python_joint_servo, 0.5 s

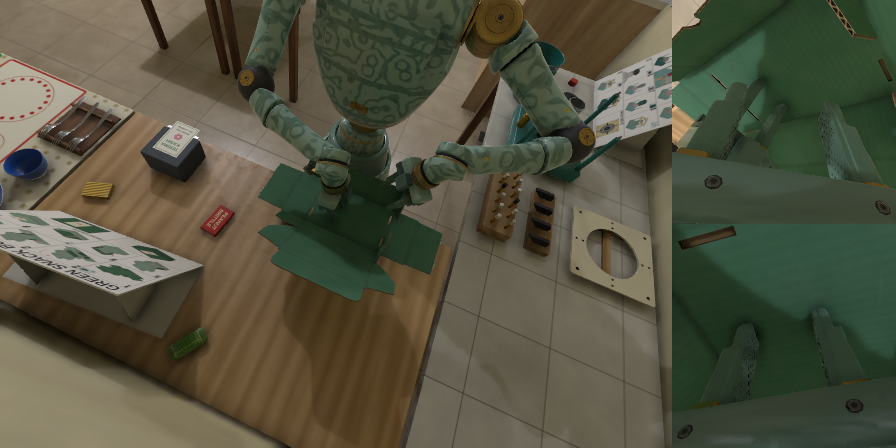R joints 62 4 -81 79 84 -94 11, 437 67 776, 1 17 -98, -100 1 0, 42. L joints 58 63 -68 125 100 -77 29, 386 185 883, 6 -42 -90, 76 60 -23, 55. Torso joints 310. Base. Camera 886 160 1587, -45 -8 -89, -40 91 12
right.servo_j([1.077, 0.070, -1.409, 1.371, 1.471, -1.642, 0.184])
right.gripper.move(0.042)
left.servo_j([1.018, 1.099, -1.192, 2.187, 1.743, -1.338, 0.510])
left.gripper.move(0.055)
torso.move(0.310)
base.move(0.000, 0.000, 0.000)

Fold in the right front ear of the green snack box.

right.servo_j([1.061, 0.068, -1.414, 1.353, 1.450, -1.620, 0.162])
left.servo_j([1.081, 1.038, -1.248, 2.201, 1.860, -1.550, 0.308])
left.gripper.move(0.082)
